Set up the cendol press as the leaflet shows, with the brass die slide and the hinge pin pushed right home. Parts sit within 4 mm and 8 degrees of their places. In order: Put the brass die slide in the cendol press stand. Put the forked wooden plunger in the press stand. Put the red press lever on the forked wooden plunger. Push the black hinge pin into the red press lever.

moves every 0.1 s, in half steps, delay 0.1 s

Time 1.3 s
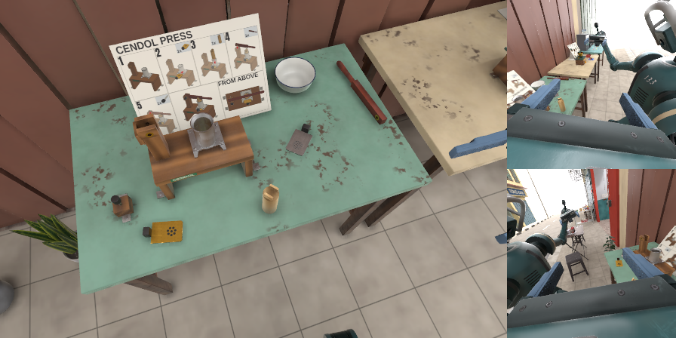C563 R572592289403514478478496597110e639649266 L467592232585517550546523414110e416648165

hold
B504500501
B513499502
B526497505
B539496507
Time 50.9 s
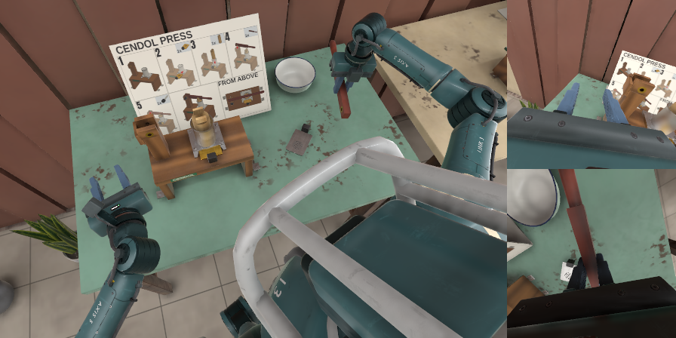C563 R559677407493600503600507497019e615631353 L417649323446520582583499555044e417663214

R415454465502528504500
R417454466502528504500
R415452465500530503500
R415452465500530503500
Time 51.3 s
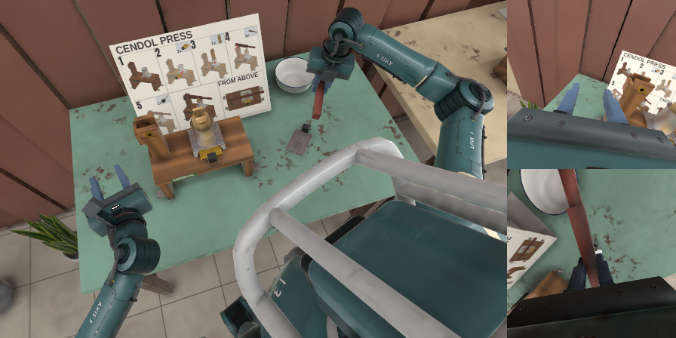C563 R541667399491599505596510475019e606630358 L417649323446520582583499555044e417663214

R416452463502528504500
R418454464502528504500
R417454466503528502500
R415452465502528501500e430462517
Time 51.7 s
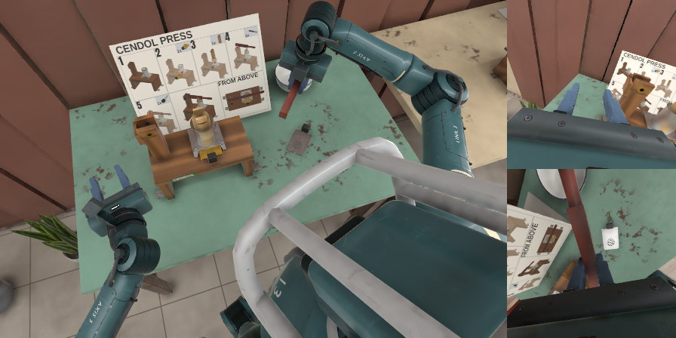C563 R522657391490599509588513455019e591628362 L417649323446520582583499555044e417663214

R418454464500528503500e435448513
R419452465502530504500e432448506 Le501494498
R418454464502530504500e428448501
R417454466502528504500e427450495
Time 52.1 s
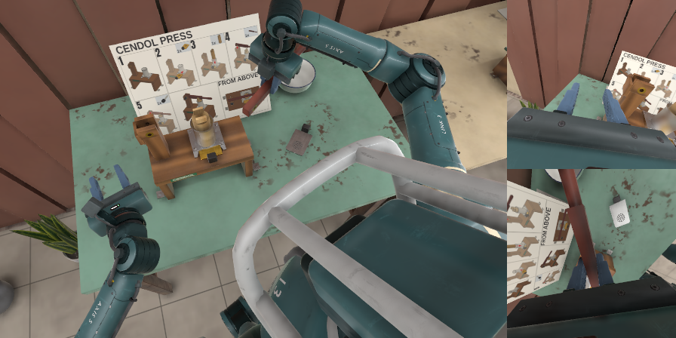C563 R506648383490599511578514439019e580619364 L417648323446520582583499555044e417662214

R417452466502528504500e425442489
R418454464502530504500e422444482
R418456464503530502500e415452475
R417466466503528502500
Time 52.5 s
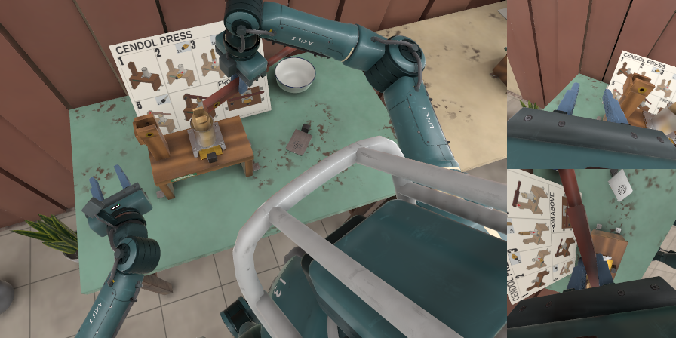C563 R486636374491599515560517422019e559605359 L417649323446520582583499555044e417663214

R418480467502528504500
R424496469504526505500
R430508471504524505500
R441518473502522504500
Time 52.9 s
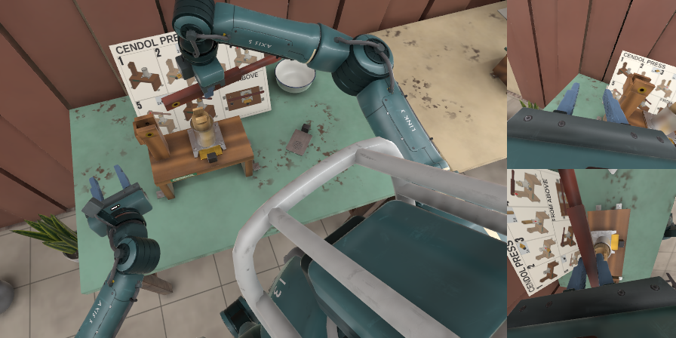C563 R468633367493598518542520411019e542602352 L417649323446520582583499555044e417663214

R453524479502518501500
R468520487502512501500
R480514491500506503500
R491506496
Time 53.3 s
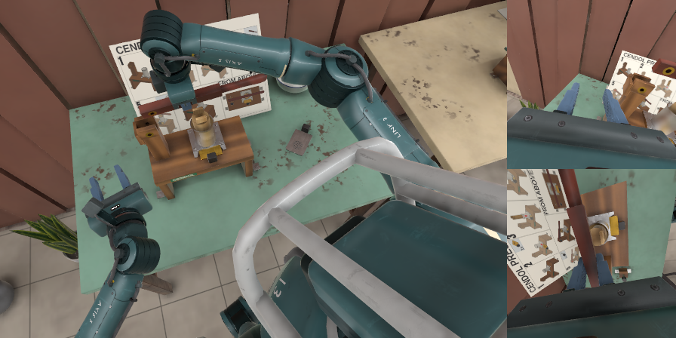C563 R459638363494598520530521407019e535603348 L417649323446520582583499555044e417663214

R498502499500500500500
R500500500
hold
hold
R494510498498502499500
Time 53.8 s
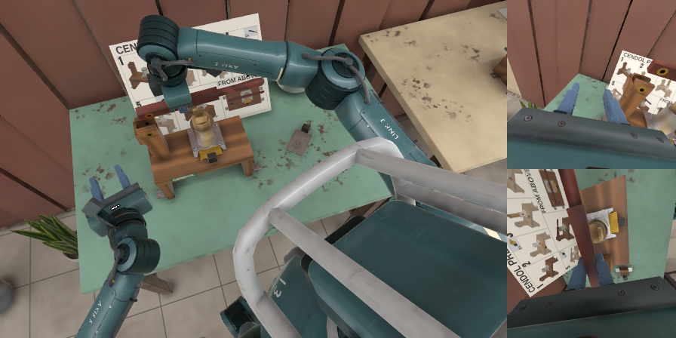C563 R458638362493598520530521407019e534603348 L417649323446520582584499555044e417663214

R486520495
R483522496501502498500
R488516496
R494514498
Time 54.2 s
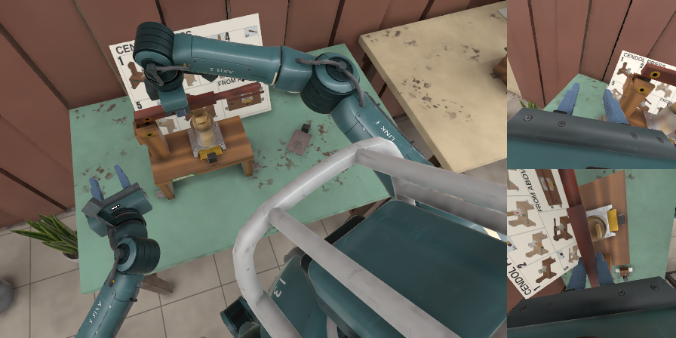C563 R456642362494598519529520406019e532605346 L417649323446520582583499555044e417663214

R498514499
R501510496
R503506492
R502506494498500496500
